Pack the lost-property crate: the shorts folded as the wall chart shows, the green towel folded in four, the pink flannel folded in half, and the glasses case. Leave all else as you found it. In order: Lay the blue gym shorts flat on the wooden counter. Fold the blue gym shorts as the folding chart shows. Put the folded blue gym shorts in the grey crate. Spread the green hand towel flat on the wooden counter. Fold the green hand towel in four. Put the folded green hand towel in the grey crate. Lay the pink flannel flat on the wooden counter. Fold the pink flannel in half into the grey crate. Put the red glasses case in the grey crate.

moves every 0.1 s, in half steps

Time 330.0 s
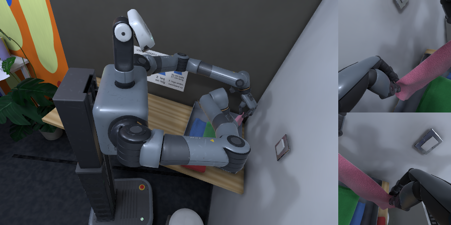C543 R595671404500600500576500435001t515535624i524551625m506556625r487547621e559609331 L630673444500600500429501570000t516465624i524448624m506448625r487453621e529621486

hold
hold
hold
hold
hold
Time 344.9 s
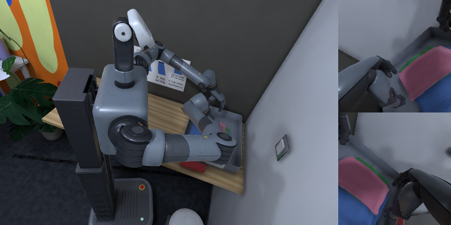C543 R581690425500600500596500471062t517507624i527586624m506586624r484586621e557621343 L598692476500600500407499536062t517493624i527414625m506414625r484413621e493619509

R504500475500498500500t500493500i501507500m500507500r499507500 L493498483500510500500
R508500458500496500500t500487500i501512501m500512500r499512500 L488494472501516502500
R511500447500494500500t500484499i501512501m500516500r499513500 L485492463501522502500
R512498437500494500500t500487498i501509500m500514500r499511500e505488434 L482494455501526502500
R512498430501494502500i501507498e503482431 L479494449503530501500
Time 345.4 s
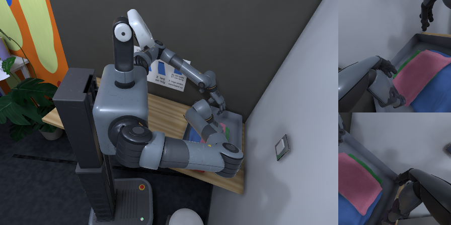C543 R584690412500600500597500475096t517489622i529602625m506605625r482603621e559620331 L594691467499600501415498553062t517493624i527414625m506414625r484413621e494618509

R513498427500494500500r500506500e498482427 L478494448503532501500e511492498
R510500427500494500500e494484427 L477496446501532502500
R508500428500494500500r500502500 L477498446502532503500
R508500430500494500500 L476498444502532503500
R506500431498494501500 L478498443501530502500
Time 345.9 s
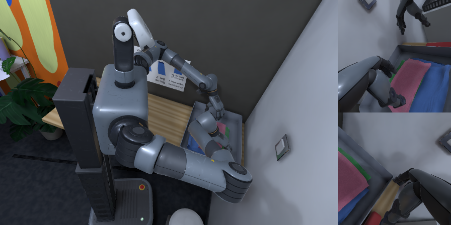C543 R586690393500600500598500481096t517487622i529602625m506607625r482607621e556616312 L588690453498600504435496576062t517493624i527414625m506414625r484413621e497618508

R506500431498494501500 L480498442499530503500
R504500432500492500500e477480437 L480500442501532502500
R503500433500492500500e473480439 L482500441501532502500
R501500434500494500500e469482439 L481502439504530502500e518504494
R498502434501494502500e465484441 L480504438504528502500e529518485
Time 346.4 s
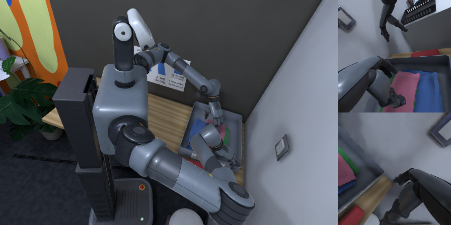C543 R587690375500600500599500487096t517487622i529602625m506607625r482607621e550611294 L582690437498600506459494591062t517493624i527414625m506414625r484413621e503620505

R497502437500494500500e464484442 L480508438505528501500e531522482
R497500437500494500500 L482510438505528501500
R497502437498494501500 L481514437505528501500
R497502437500494500500 L478518436504528500500
R497504439500494500500 L477522434504528500500
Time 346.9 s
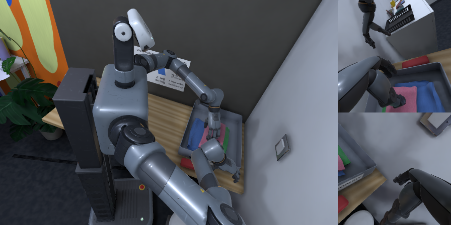C543 R586690358500600500600500494096t517487622i529602625m506607625r482607621e538607279 L577694420500599510485490598062t517493624i527414625m506414625r484413621e512626499

R494504439500494500500 L479524433505528501500
R494504439500494500500 L479526433505528501500
R495504440500494500500 L479528433504528500500
R493504441500492500500 L478530432504528500500
R491504442500492500500 L478532432504526500500
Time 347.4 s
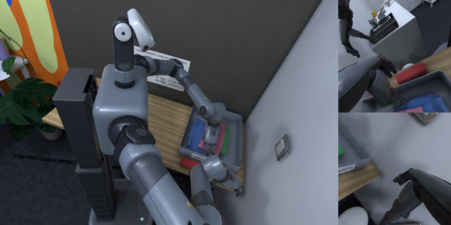C543 R585691343500600500600500499096t517487622i529602625m506607625r482607621e525603269 L572700403502599514508486599062t517493624i527414625m506414625r484413621e522633489

R490506448 L480532438504524500500
R491504457500496500500 L483526447503522501500
R492502467 L487520459503516501500
R496502477500498500500 L490514471503510501500
L495508487500506500500
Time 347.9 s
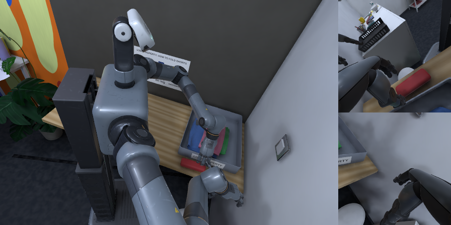C543 R583692332500600500600500503096t517487622i529602625m506607625r482607621e515600264 L567707390505598517526482595062t517493624i527414625m506414625r484413621e529638478

R499500498
hold
L500498500
hold
hold
hold
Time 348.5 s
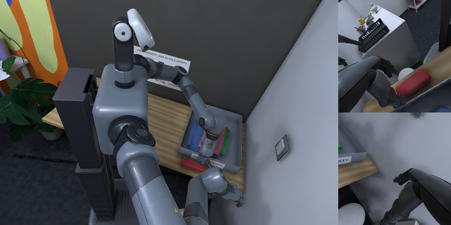C543 R583692332500600500600500503096t517487622i529602625m506607625r482607621e515600264 L567707390505599516526483595062t517493624i527414625m506414625r484413621e529638478

hold
L498502501
L497502499
L496504498e503498498
Re502494503 L494506497e503496498
L494508497
